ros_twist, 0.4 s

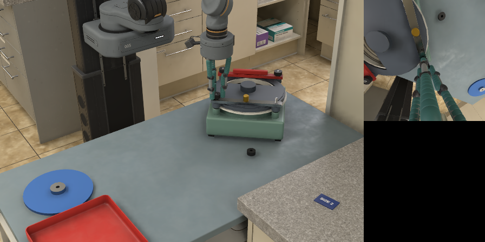R 520 95 152, -1 0 -100, 97 -25 0, 25. Base. Camera 1741 -803 993, -72 45 -53, 55 84 -3

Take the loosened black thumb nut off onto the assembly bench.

twist: {linear: {x: -0.001, y: 0.000, z: 0.003}, angular: {x: 0.02, y: 0.02, z: 2.18}}
gripper: {position: 0.021}
cmd_vel: {linear: {x: 0.000, y: 0.000}, angular: {z: 0.000}}
